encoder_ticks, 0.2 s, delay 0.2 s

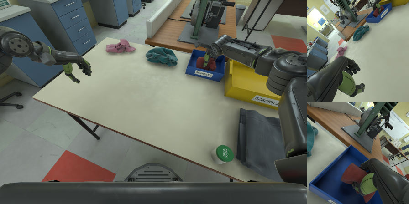R joints 91 29 -112 47 74 -43 52, 726 -319 50, 8 -1 -100, 95 -31 8, 17, tips 15 32 124, 21 64 125, 5 63 125, -13 60 122, -28 60 109. L joints 73 71 -63 104 87 -65 -1, 496 314 152, 0 1 -100, -85 53 1, 40, tips 15 -20 124, 21 -74 125, 4 -74 125, -13 -75 122, -27 -77 109. Torso joints 337. Base. Head 0 54. Camera 96 1 516, 59 0 -81, 0 -100 0
3078,2378,772,2580,2887,1564,2636,17,15,32,124,21,64,125,5,63,125,-13,60,122,-28,60,109,2879,2853,1334,3229,3042,1304,2039,40,15,-20,124,21,-74,125,4,-74,125,-13,-75,122,-27,-77,109,337,0,0,2048,2049,2663

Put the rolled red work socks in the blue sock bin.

3059,2377,778,2582,2895,1554,2630,2,15,38,122,21,61,124,5,61,124,-13,59,121,-28,60,109,2879,2853,1334,3229,3043,1304,2039,40,15,-20,124,21,-74,125,4,-74,125,-12,-75,122,-27,-77,109,337,0,0,2048,2049,2663
